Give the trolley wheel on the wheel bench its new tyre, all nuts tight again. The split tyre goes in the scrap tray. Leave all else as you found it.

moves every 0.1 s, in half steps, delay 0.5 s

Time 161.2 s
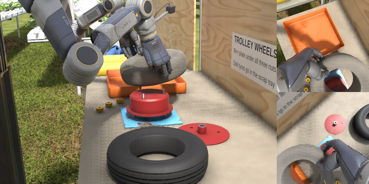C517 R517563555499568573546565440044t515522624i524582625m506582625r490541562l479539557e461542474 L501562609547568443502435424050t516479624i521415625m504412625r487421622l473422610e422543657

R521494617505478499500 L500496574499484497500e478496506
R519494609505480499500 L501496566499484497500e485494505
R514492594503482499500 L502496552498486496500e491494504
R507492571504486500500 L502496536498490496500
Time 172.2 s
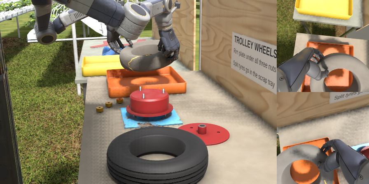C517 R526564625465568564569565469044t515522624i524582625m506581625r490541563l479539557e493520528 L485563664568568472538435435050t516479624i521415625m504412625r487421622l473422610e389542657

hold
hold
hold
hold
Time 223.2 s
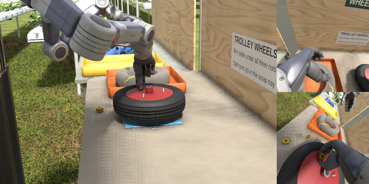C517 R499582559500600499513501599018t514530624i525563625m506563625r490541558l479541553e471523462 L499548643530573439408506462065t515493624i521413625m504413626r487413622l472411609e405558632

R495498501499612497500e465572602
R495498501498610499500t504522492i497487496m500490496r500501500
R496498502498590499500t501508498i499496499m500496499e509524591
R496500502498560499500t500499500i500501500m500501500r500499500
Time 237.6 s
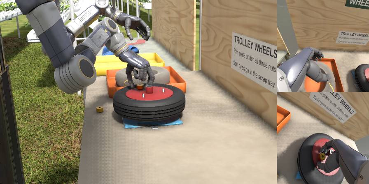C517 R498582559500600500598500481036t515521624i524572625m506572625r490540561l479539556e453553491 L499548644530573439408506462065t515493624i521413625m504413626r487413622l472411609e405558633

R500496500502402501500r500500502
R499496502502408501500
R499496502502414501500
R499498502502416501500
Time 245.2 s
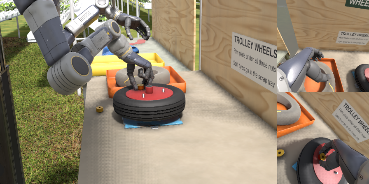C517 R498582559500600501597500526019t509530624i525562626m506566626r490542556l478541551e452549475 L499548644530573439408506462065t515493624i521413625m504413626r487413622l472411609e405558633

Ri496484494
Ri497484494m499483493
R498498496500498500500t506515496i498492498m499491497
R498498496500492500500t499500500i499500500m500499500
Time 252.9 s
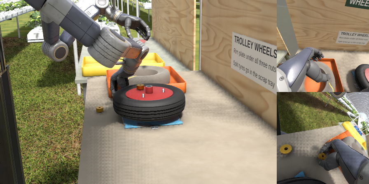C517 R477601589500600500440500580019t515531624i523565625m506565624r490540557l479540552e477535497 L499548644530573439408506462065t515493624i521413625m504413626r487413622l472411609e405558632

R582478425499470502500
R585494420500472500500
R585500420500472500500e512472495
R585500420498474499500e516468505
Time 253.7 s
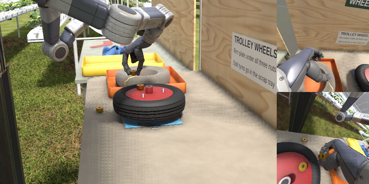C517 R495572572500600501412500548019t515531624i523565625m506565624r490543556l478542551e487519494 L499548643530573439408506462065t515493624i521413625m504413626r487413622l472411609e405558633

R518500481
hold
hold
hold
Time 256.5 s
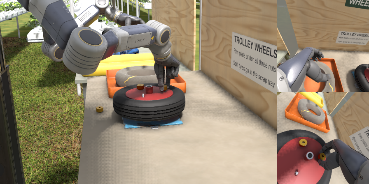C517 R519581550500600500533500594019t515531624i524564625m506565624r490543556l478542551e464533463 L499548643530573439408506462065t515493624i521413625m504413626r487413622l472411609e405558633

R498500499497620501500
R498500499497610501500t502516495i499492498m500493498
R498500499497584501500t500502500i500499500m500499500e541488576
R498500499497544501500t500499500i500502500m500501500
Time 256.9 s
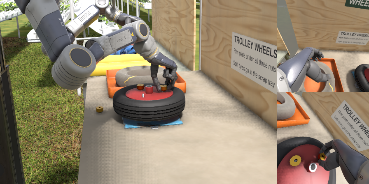C517 R519581550500600501590500543019t515530624i523564625m506565625r490543556l478542551e456544471 L499548643530573439408506462065t515493624i521413625m504413626r487413622l472411609e405558633

R497500498497492501500t501498500i500503500m500502500
R496500495499446502500t502497500i500504500m500503500
R496500495499408502500t501493500i500506500m500506500r500499502l500499501e464508423
R498498496499388502500t501493500m500506500r500498504l500498504
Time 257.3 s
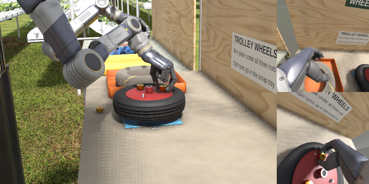C517 R519581550501600501592500460019t514530624i524564625m506565625r490543556l478542551e460549491 L499548644530573439408506462065t515493624i521413625m504413626r487413622l472411609e405558633

R499498495500382500500t500495500m500503500r500499503l501497504e475480406
R500498496501384498500r500499506l501499505
R501498498500392500500m501499500r500499505
R500498500500398500500r500500504l500500503
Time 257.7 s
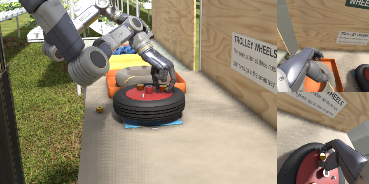C517 R519581550501600500588499453024t514528624i524567625m506567625r490543556l478542551e461549491 L499548644530573439408506462065t515493624i521413625m504413626r487413622l472411609e405558633

R500498500500404500500r500500502
R500498500500408500500r500500502l500500502
R500498500502408501500
R498498499502406501500
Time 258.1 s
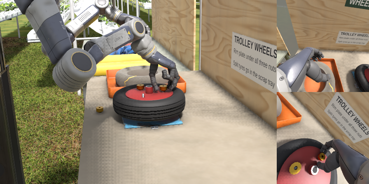C517 R519581550500600500590500543036t515521624i524572625m506573625r490541560l478539555e456545472 L499548643530573439408506462065t515493624i521413625m504413626r487413622l472411609e405558633

R497498501500402500500r500500501
R497498501500394500500
R498498499500386500500t500503500i500497500m500497500e572452590
R500500500500382500500t500511500i500490500m500490500
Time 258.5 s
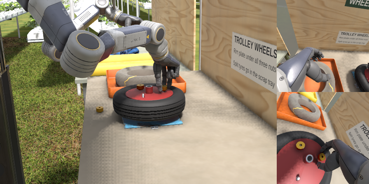C517 R519581550501600499539501592036t515521624i524572625m507572625r490541564l478539558e465532464 L499548643530573439408506462065t515493624i521413625m504413626r487413622l472411609e405558633

R500500500500384500500t501507499i500497499m500497499r500500499
R497500501500404500500t500501500i500498500m500498500r500499500
R497498498500434500500t500502500i500498500m500498500
R498500496498484499500t501514497i499491499m499492498r500500498l501500499e507488520
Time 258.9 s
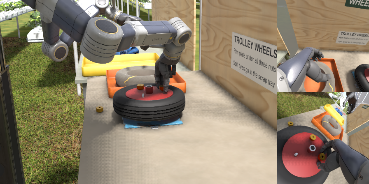C517 R519581550500600499466501594036t515521624i524572625m507572625r490540566l478539559e477526473 L499548643530573439408506462065t515493624i521413625m504413626r487413622l472411609e405558633

R499500495498532499500t502526491i498486496m499487495r500500497l501500497
R497500493500576500500t503530488i498485495m499487494
R496498495501606498500t504525491m500490496r500500497e459542389
R495498497501618498500t506527489i498485495m500489495r500500497l500500498
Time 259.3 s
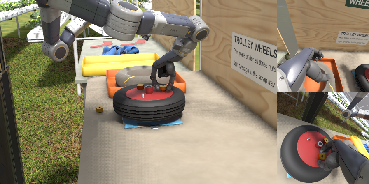C517 R520581550500600500411500546024t516527624i524567625m507566625r490540566l478539559e488516496 L499548644530573439408506462065t515493624i521413625m504413626r487413622l472411609e405558632

R494498499502620501500i497485495l501500498e433544397
R496496500502612501500r500500497l501501498
R495496501503602499500t507527489l500501498
R495496501501596498500
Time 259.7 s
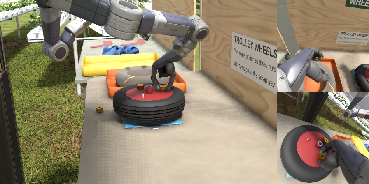C517 R520581550500600500416500554018t513530624i524564625m506562624r490540563l479540557e487518491 L499548644530573439408506462065t515493624i521413625m504413626r487413622l472411609e405558633

R496496500500590500500t508527489r500501498l500500498
R496496500503586499500
R495498501503588499500
R495498501501590498500i497484494r499501499l500501499
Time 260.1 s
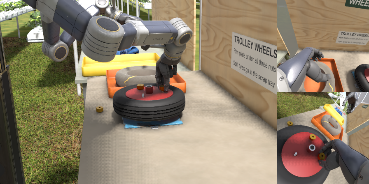C517 R520581550500600499477501597018t512530623i524564625m506563624r490540561l479540555e474526469 L499548643530573439408506462065t515493624i521413625m504413626r487413622l472411609e405558632

R495498501501594498500e473556549
R495498504500604500500
R494498506500616500500t505526490m499489496r500501499l500501499e506544592
R494500506499620497500e525524603
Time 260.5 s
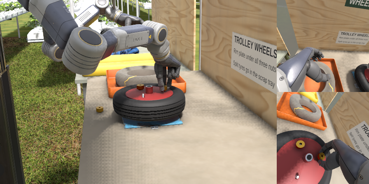C517 R520581549500600499545501590018t514530623i524565625m506563624r490540558l479540553e463532463 L499548643530573439408506462065t515493624i521413625m504413626r487413622l472411609e405558633

R497500505499616497500t504520493i499487496m500492497e537506603
R498500503501594498500t502507498i500496499m501498499
R500500504500566500500t501499500i500501500m501501500r500499501l500499501
R501500503500536500500t501498500i499503500m500502500
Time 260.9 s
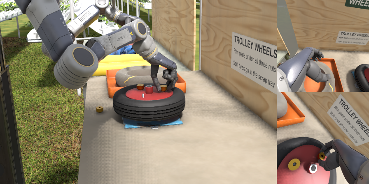C517 R519582549500600500591500541018t515530623i523565625m506562624r490541557l478541551e457544472 L499548643530573439408506462065t515493624i521413625m504413626r487413622l472411609e405558633

R499500502t501497500i499504500m500503500
Rt501497500i500504500m500504500
Rt501494500i500505500m500507500r500500503l500500502
Ri500503500m500507500r500499504l500500503
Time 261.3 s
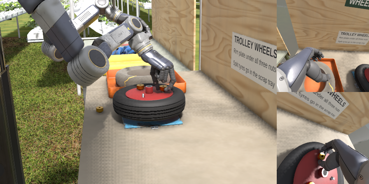C517 R519582549500600500591500458019t514530623i524565625m506562624r490542556l478542551e463547492 L499548643530573439408506462065t515493624i521413625m504413626r487413622l472411609e405558633

R498498499500496500500m500504501l501499503
R498498499500478500500t500499501r500500505l502497504
R498498496500452500500r500500504l501498504e486504457
R499498495500420500500r500501503
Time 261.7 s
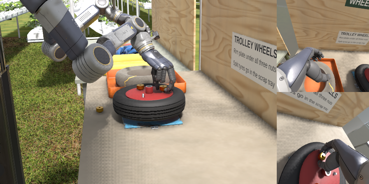C517 R519582550500600500579500439027t514526624i523569625m506567624r490541557l478541552e465547497 L499548644530573439408506462065t515493624i521413625m504413626r487413622l472411609e405558633

R499498495500394500500r500500502e463500406
R498498496501382498500r500500502l500500502e469484400
R499496497501382498500
R499496497500392500500t499498500e510448420
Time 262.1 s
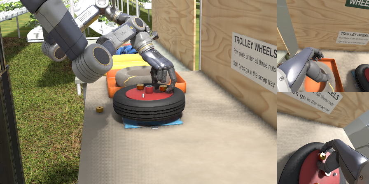C517 R519582550500600500583500445036t515521624i523572625m506573625r490540562l479540555e464547495 L499548644530573439408506462065t515493624i521413625m504413626r487413622l472411609e405558633

R501496498502400501500
R500498500502406501500
R500498500503410499500
R500496500500412500500
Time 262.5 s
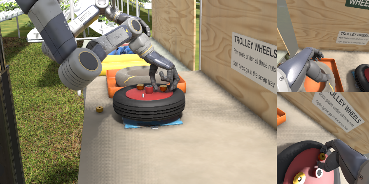C517 R519582550500600500599500514034t516523624i523572625m506573625r490540565l479539559e458546477 L499548643530573439408506462065t515493624i521413625m504413626r487413622l472411609e405558633

R500496500500410500500
R499496502502406501500
R499498502502400501500
R497500501500390500500
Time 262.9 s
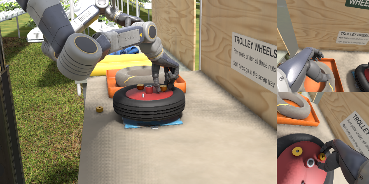C517 R519581550500600499567501574036t515521625i523572625m506573625r490540566l479539560e462534463 L499548643530573439408506462065t515493624i521413625m504413626r487413622l472411609e405558632

R498500499501384498500t500507500i501494500m500493500e571458600
R500500500501382498500t500503500i500499500m500499500
R498498499500390500500t501512497i500495499m500495498r500500498l500501498
R497498498500414500500t500505500i500496500m500495500r499500500l501500500
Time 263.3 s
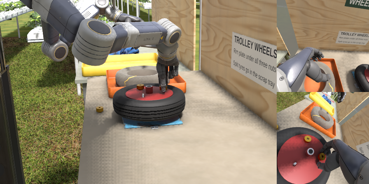C517 R519581550500600499498501600036t515521625i523572625m506573625r490540566l479539560e472526467 L499548643530573439408506462065t515493624i521413625m504413626r487413622l472411609e405558632

R498500496500454500500i500496500m500495500r499500500
R497500498498504499500t500496501i500502501r500500501l500500501e503494502
R498500496498550499500t500505498i500498499m500498499e492510451
R499500495500588500500t501517495i499492498m500493497r500500498l500500498
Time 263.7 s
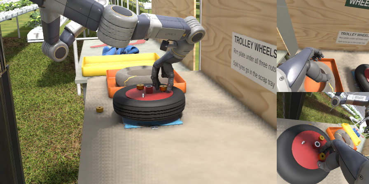C517 R520582550501600500423501564029t515525625i524569625m506569626r490540566l479539560e486518487 L499548643530573439408506462065t515493624i521413625m504413626r487413622l472411609e405558632

R498498496500612500500t503529490i498485496m499487495r500500497l501500497e454540386
R495498497500620500500t505530489i498485496m499486494
R494496499503618499500r500500497l501501497
R496496500503610499500i498485495m500487494r500500497e435532422
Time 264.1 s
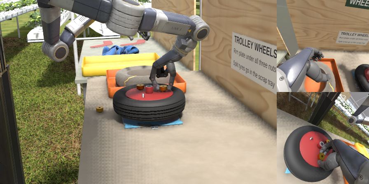C517 R519581550500600500406500534024t515527625i524567625m506565625r490540566l479539560e489514498 L499548644530573439408506462065t515493624i521413625m504413626r487413622l472411609e405558632

R495496501503602499500t507529489l500500498e442530445
R495498501501596498500r500500497l500500498e444542469
R496496500500592500500
R496496500500590500500r500501497l500501498
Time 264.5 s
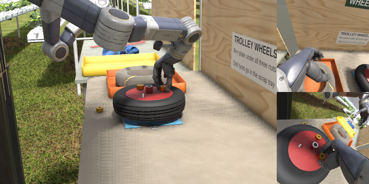C517 R520582550500600499455501589018t513530624i524565625m505563624r490540564l479539557e480522476 L499548643530573439408506462065t515493624i521413625m504413626r487413622l472411609e405558633

R496498502501592498500e459556527
R495498501501594498500
R495498501501604498500i497484495r500501498l500501498
R495500504501614498500e496550586
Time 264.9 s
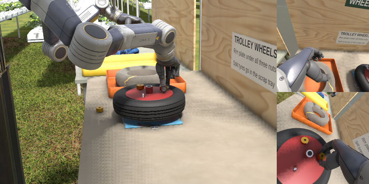C517 R520582550500600499530501595018t513530624i524565625m505562624r490540561l479540555e467530463 L499548643530573439408506462065t515493624i521413625m504413626r487413622l472411609e405558633

R495500504499618497500
R497500505498620499500t506526490i498485495m500489495r500501499e538508604
R498500503498602499500t503512497i499493498m500495498
R500500504498574499500t500499500i500501500m500501500r500500501
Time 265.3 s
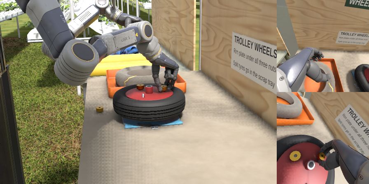C517 R519582549499600500579501562018t513531624i524565625m505562624r490541558l478541553e458541468 L499548643530573439408506462065t515493624i521413625m504413626r487413622l472411609e405558633

R499500502500528500500t500498500i500502500m500502500r500499501
R497500501500478500500t501498500i500503500m500502500
R498498499501432498500t501497500i500504500m500503500e477506440
R499498497501400498500t502492500i500507500m500507500r500499502l500500502
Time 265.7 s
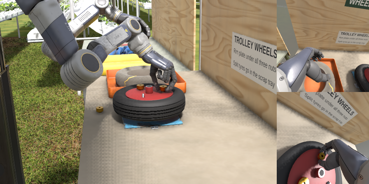C517 R519582549500600501598500483018t514531624i524565625m505562624r490541556l478541551e460548487 L499548643530573439408506462065t515493624i521413625m504413626r487413622l472411609e405558633

R498498496500384500500t501494500i500504500m501508500r500500504l500499503e464492404
R499496497498382499500t501496500m501505500r500499503l501498506
R500496496501388498500r500500506e504454414
R501496498503398499500t500498500m500499500l500500503
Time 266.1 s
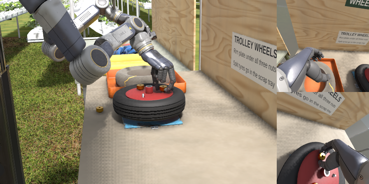C517 R519582550500600500587500450023t513528624i524567625m505565625r490541557l478541551e462548494 L499548644530573439408506462065t515493624i521413625m504413626r487413622l472411609e405558633

R501498498500404500500l500500502
R500498500500408500500r500500502l500500502
R501496498500412500500
R500496500502410501500
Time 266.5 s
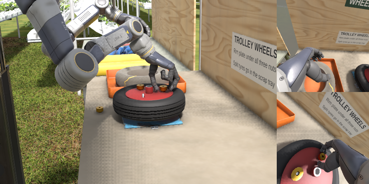C517 R519582550500600499596501529035t515523624i524573625m506573625r490541560l478540554e456546475 L499548643530573439408506462065t515493624i521413625m504413626r487413622l472411609e405558633

R499498502502406501500
R499498502503404499500
R499498502500394500500
R498498499500386500500t500504500i500495500m500497500e572454594
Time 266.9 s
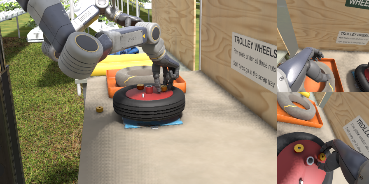C517 R519582550500600499551501586036t515521624i524573625m506572625r491540565l478540558e463533463 L499548643530573439408506462065t515493624i521413625m504413626r487413622l472411609e405558633

R498498499500382500500t500511500i500489500m500490500
R500500500501384498500t501507499i499496499m500497499
R497500501500406500500t500501500i500497500m500499500
R497500498500440500500t500501500i499497499m501500500
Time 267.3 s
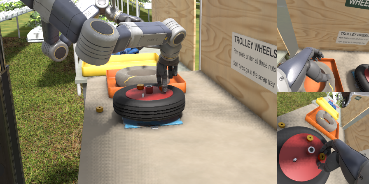C517 R519582550500600500484500599036t515521624i524573625m506572625r491540565l479540559e474526469 L499548643530573439408506462065t515493624i521413625m504413626r487413622l472411609e405558633

R498498496500490500500t501513497i499491498m500493499r499500499l500500499e505490515
R499498495498536499500t502525492i498486496m500487496r500500497l500500497e495506465
R499500495498578499500t503526491i498486496m499488496l501500497
R498498496500606500500t504525491i498485495r500500497e456542390
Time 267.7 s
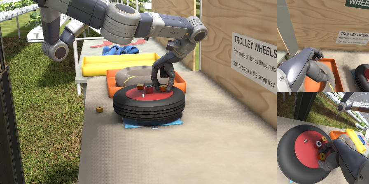C517 R519582550500600500415500552023t515528624i524566626m506566625r491540565l479540559e487517491 L499548643530573439408506462065t515493624i521413625m504413626r487413622l472411609e405558632

R497498498501618498500t506528489i498484494m499489495r500500497l501501498
R495498497501620498500l500500498e431544396
R496496500503614499500t508527490i497484495r500500497l500500498
R496496500503604499500r500500497l500500498
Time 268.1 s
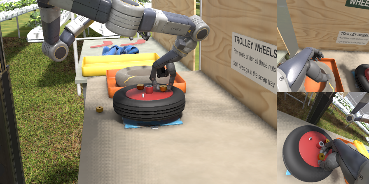C517 R519581550500600500407500536021t514528624i524565625m506564624r490540565l478540558e489515495 L499548644530573439408506462065t515493624i521413625m504413626r487413622l472411609e405558632

R496496500502598501500e440542464
R496498500502596501500r500501498l500501498
R496498500501594498500
R496498500501594498500
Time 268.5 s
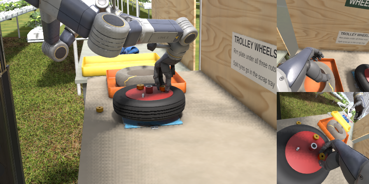C517 R520582550501600499458501591018t512530623i525564625m505562624r490540561l479540555e477525473 L499548643530573439408506462065t515493624i521413625m504413626r487413622l472411609e405558633

R496498500501596498500t508527490i496483494r499501499l500501499
R495498501500602500500
R495500504500612500500
R495500504498618499500i498482493r500502499e515532597
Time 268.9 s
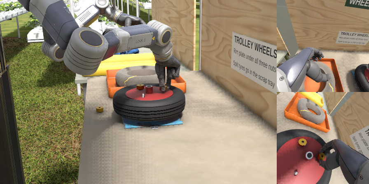C517 R520582550499600499534501594018t512530623i525564625m505562624r490540558l479540553e464533464 L499548643530573439408506462065t515493624i521413625m504413626r487413622l472411609e405558633

R495500504498620499500
R498500503499606497500t504514495i499491497m500495498r500501500e544496591
R498500503499580497500t501500500i499500500m500500501r500499500
R499500502498550499500t500499500i499502500m500502500
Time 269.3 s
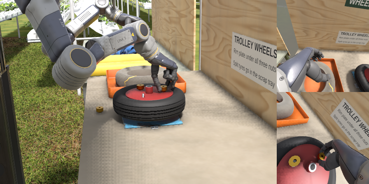C517 R519582549499600500591500541018t513531624i523565626m505562624r490541557l478542551e456545472 L499548643530573439408506462065t515493624i521413625m504413626r487413622l472411609e405558633

R499500502500522500500t501498500i499503500m500503500r500499500
Rt501497500i499504500m500504499
Rt502493500i499507500m500507500r500499502l500499501
Ri500505500m501508501r500499506l501497503
